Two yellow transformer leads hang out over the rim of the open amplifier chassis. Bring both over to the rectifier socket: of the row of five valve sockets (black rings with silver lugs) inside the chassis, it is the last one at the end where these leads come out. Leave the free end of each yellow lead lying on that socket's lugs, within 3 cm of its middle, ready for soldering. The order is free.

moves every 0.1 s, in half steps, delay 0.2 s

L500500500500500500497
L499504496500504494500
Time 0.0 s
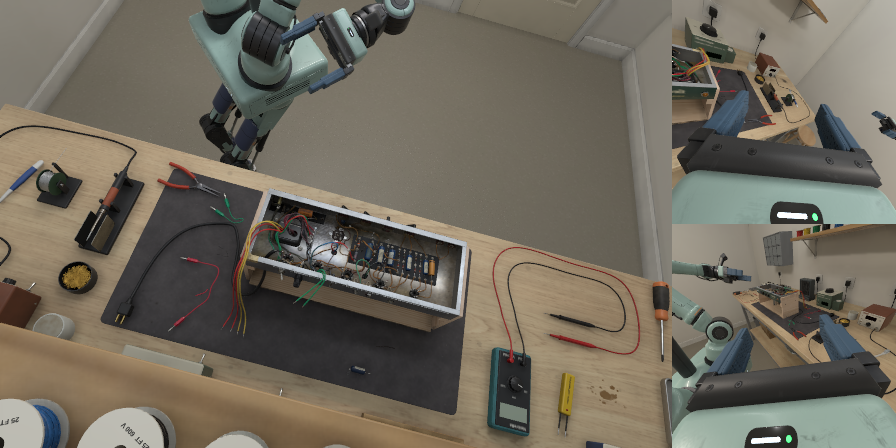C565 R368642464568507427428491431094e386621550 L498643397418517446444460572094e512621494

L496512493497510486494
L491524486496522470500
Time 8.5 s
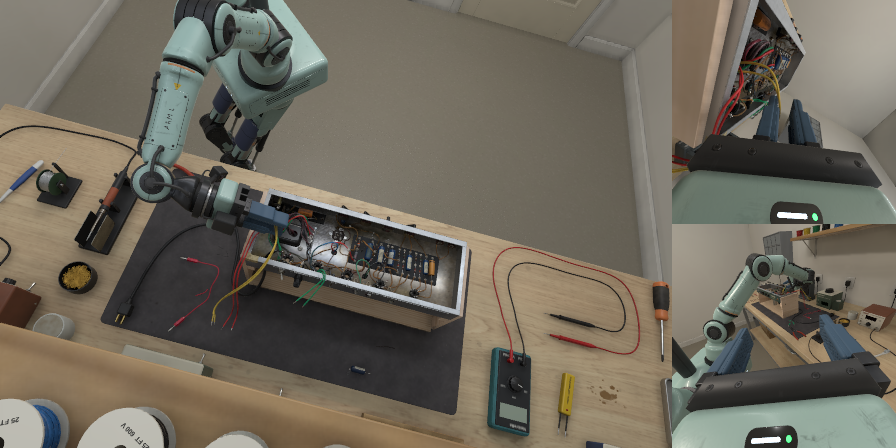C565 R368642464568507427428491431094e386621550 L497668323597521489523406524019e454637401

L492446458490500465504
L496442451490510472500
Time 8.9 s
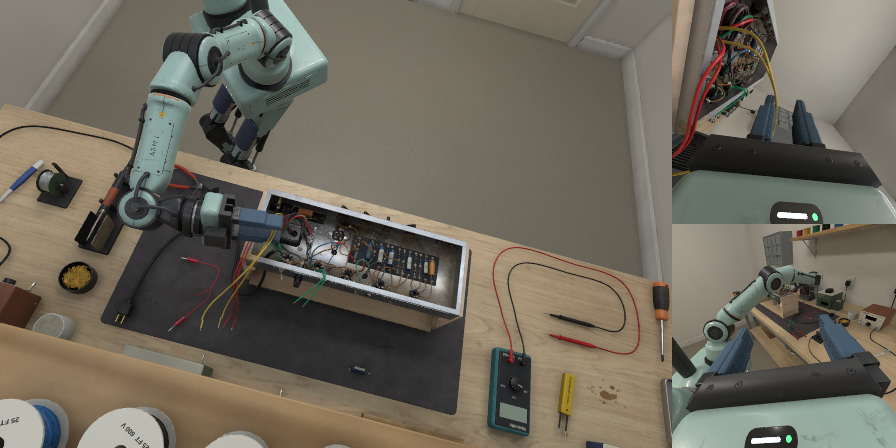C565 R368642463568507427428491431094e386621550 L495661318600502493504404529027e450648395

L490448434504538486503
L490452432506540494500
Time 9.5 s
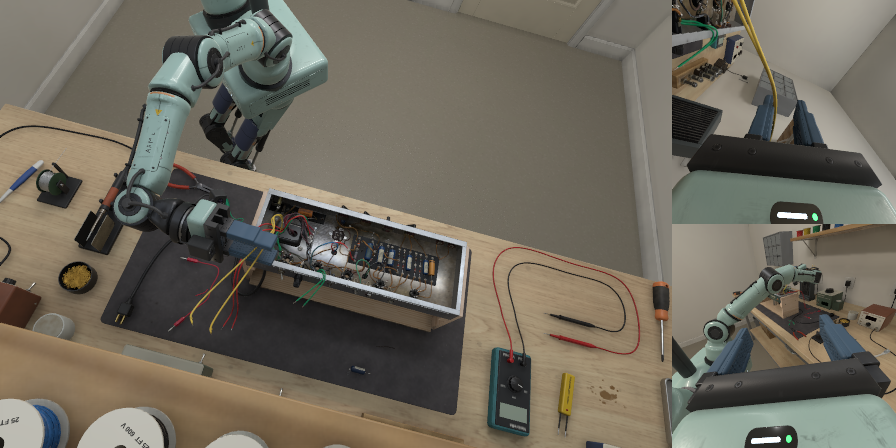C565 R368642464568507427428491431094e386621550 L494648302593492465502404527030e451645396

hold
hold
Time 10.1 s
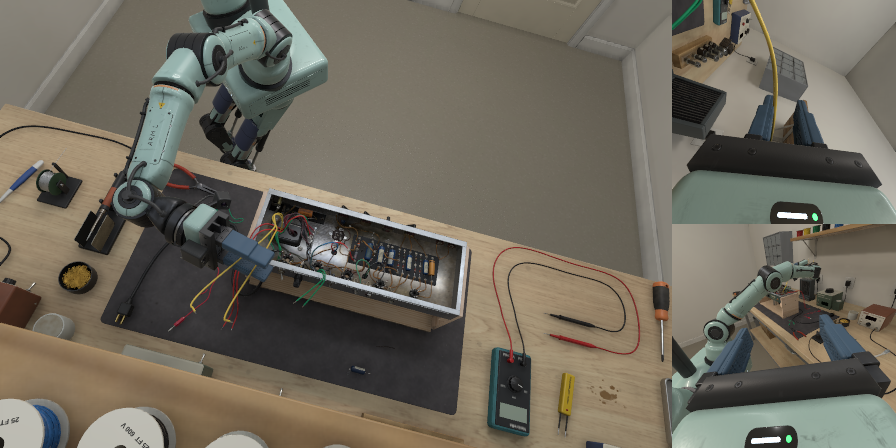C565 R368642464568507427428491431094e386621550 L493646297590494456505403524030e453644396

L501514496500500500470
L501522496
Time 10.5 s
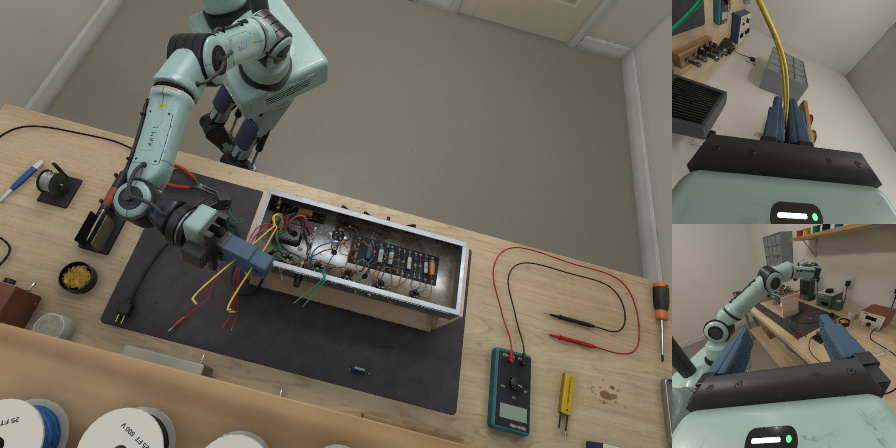C565 R368642464568507427428491431094e386621550 L493648296590494456505403524005e452645395

L500506500502500499500
L502500506515498493500
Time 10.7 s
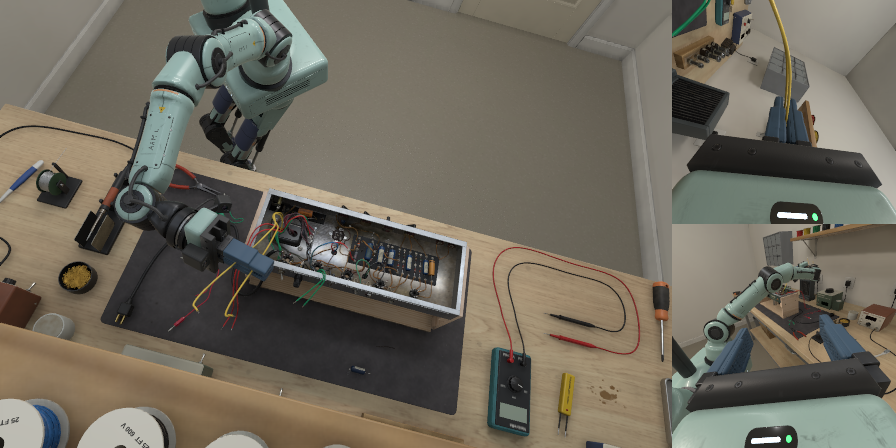C565 R368642464568507427428491431094e386621550 L493649296590494456505403524005e452646395

L504496513529498486500
L509492520544496479500
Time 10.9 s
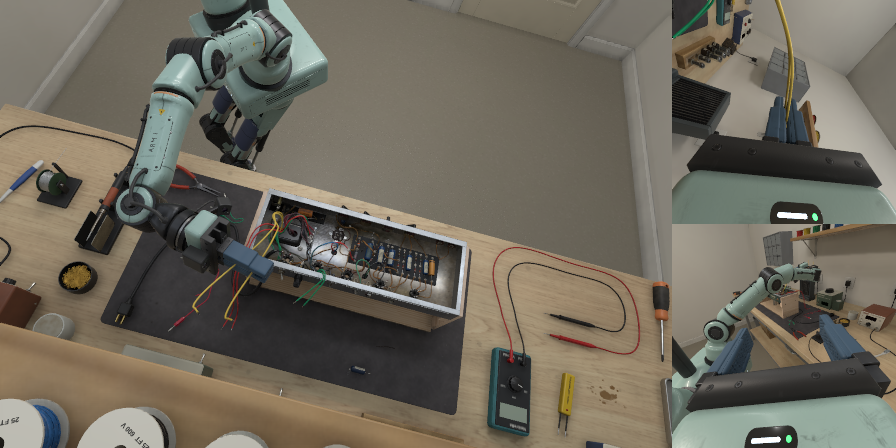C565 R368642463568507427428491431094e386621550 L493649296590494456504403522005e452646395

L511490526554496473500
L513490527559494470500
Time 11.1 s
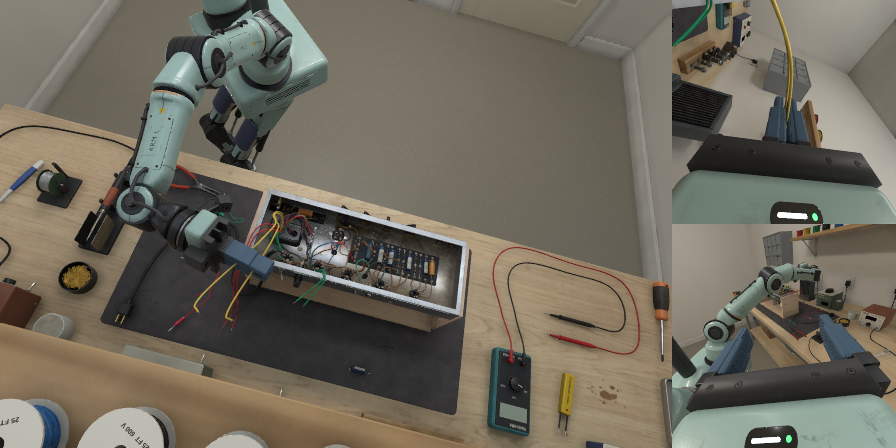C565 R368642463568507427428491431094e386621550 L493649297590494457500401514005e452644396

L513490527563496468500
L513492527563494468500
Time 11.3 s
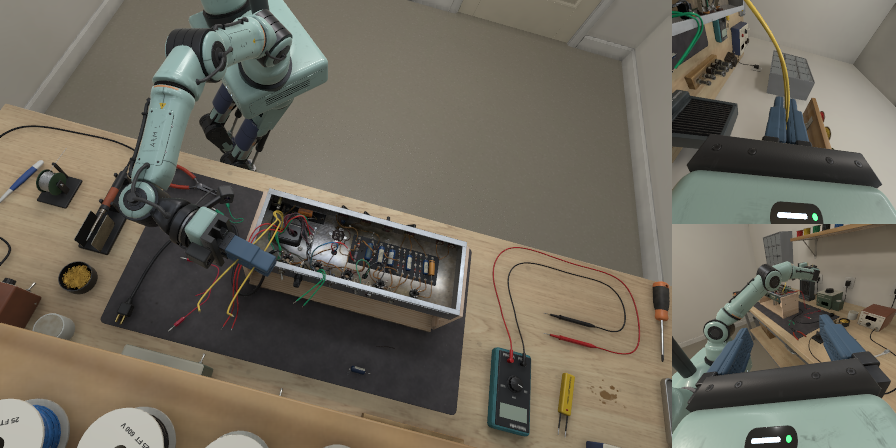C565 R368642464568507427428491431094e386621550 L494648299590494457492400498005e453640398

L514492529563496468500
L516494528564494470500
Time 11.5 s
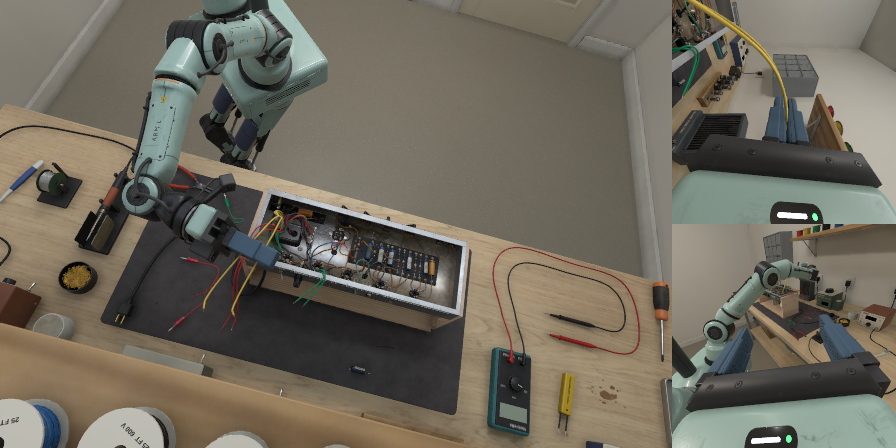C565 R368642463568507427428491431094e386621550 L495647302590493456481405475005e453638400

L516496528566494471500
L518498528568494475500
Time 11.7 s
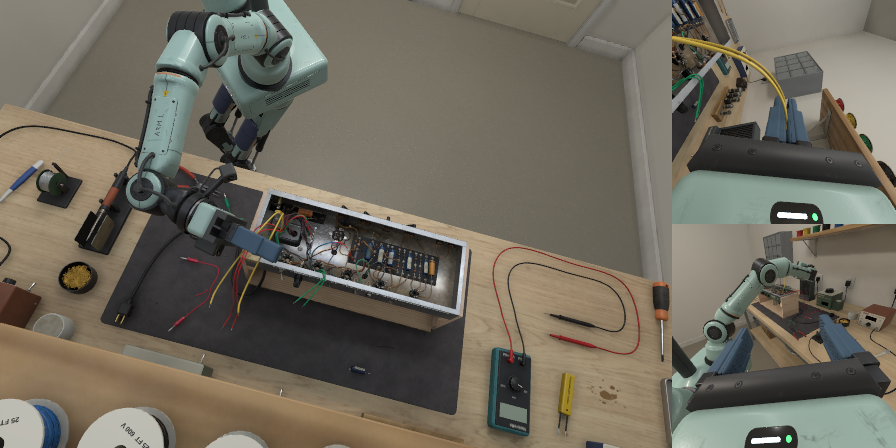C565 R368642463568507427428491431094e386621550 L496647304590493456475411462005e454635402

L518500528568494475500
L517500526566494476500
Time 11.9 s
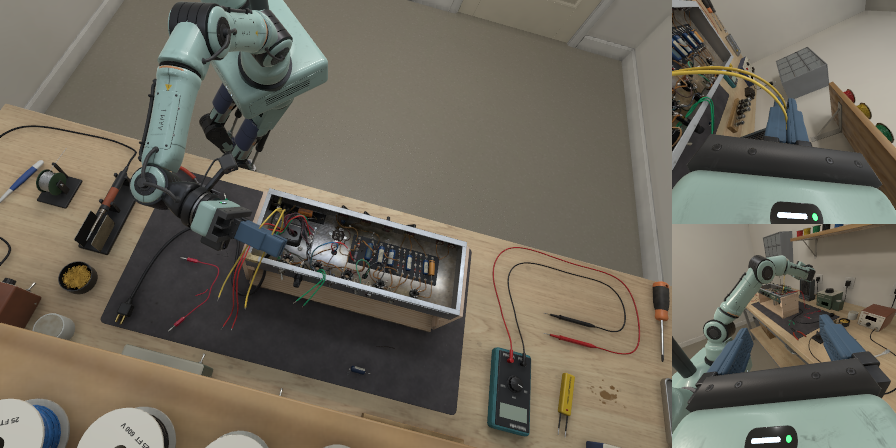C565 R368642464568507427428491431094e386621550 L498647306590494457469422446005e455632404

L515502527566494476500
L513506521566496478500
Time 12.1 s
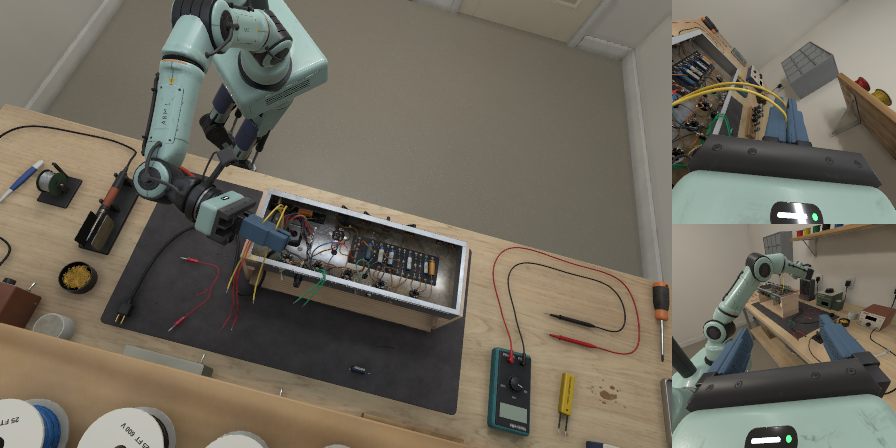C565 R368642463568507427428491431094e386621550 L499647308590496457464437431005e457630406

L512510517567498480500
L510514511570500483500
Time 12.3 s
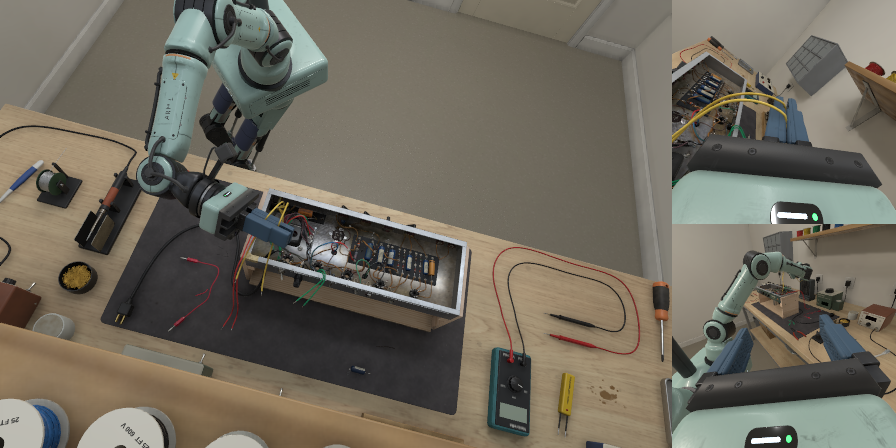C565 R368642464568507427428491431094e386621550 L500647310591497458462454420005e458628407

L507518508570500483500
L505524503571502485500
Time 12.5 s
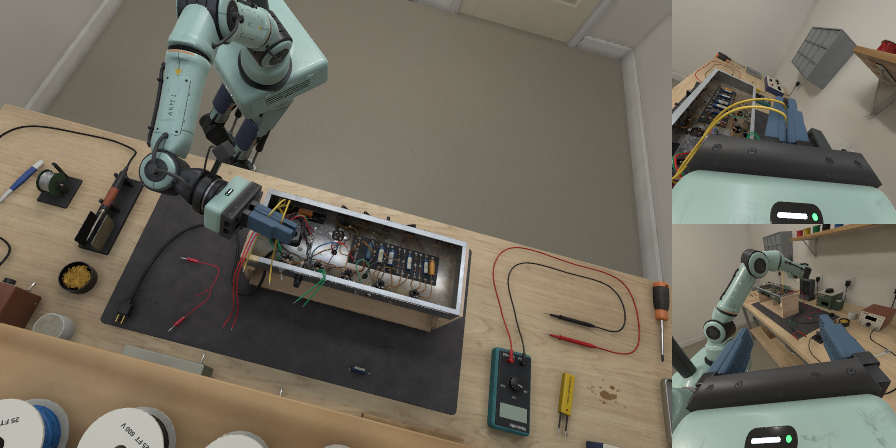C565 R368642464568507427428491431094e386621550 L502648312591501458460478411005e459627408

L504530499567502486500
L503534495557500487500
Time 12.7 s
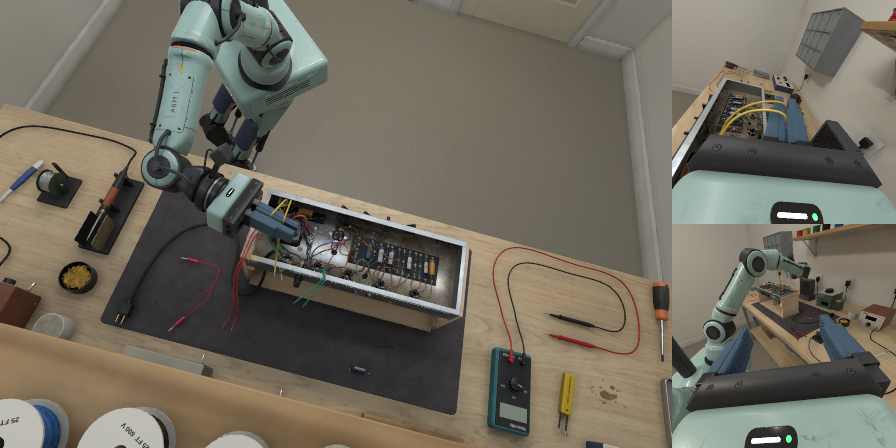C565 R368642464568507427428491431094e386621550 L502650313591505459459499409005e460627408

L502532493545500489500
L500522494527500493500
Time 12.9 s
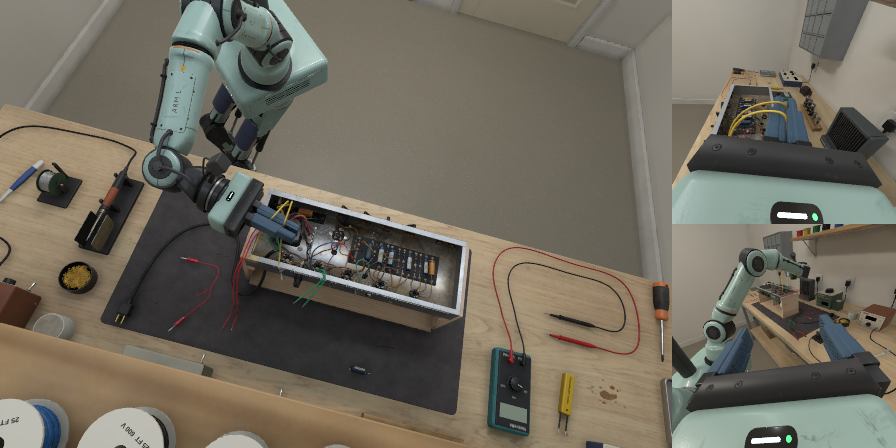C565 R368642464568507427428491431094e386621550 L502652312591509460459517411005e460627407

hold
L500502500
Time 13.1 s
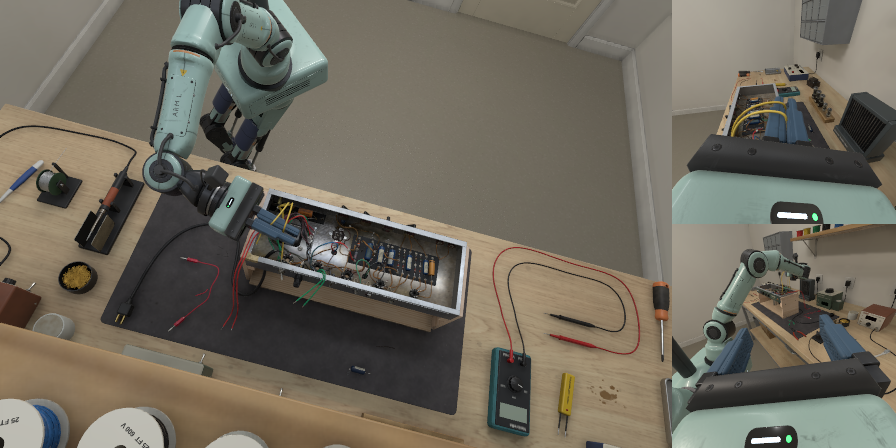C565 R368642463568507427428491431094e386621550 L502655312591511461460526412005e459629406

hold
hold
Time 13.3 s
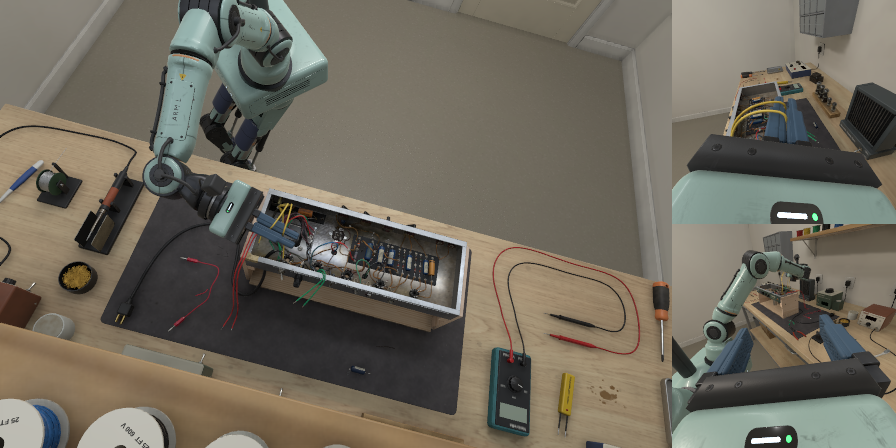C565 R368642464568507427428491431094e386621550 L502655311591511461459529413005e459629406

hold
L504510511497490497500
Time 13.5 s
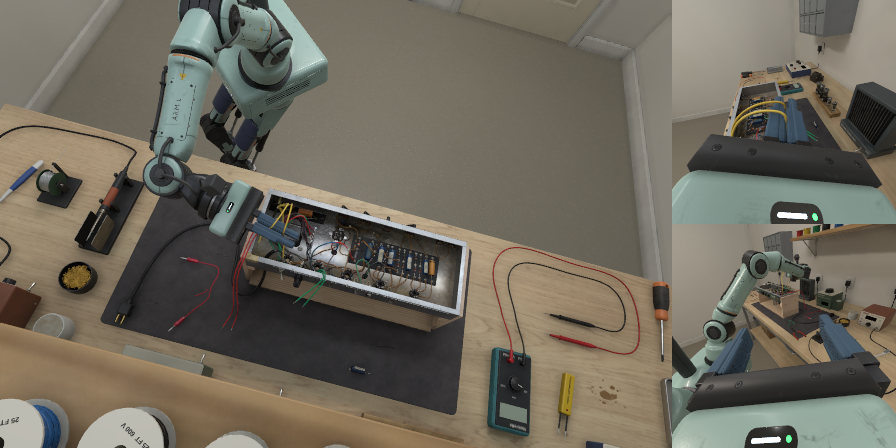C565 R368642463568507427428491431094e386621550 L502655311591511461459529413005e459629406

L505520521494478494500
L498526526490472491500
L484524522490474491500
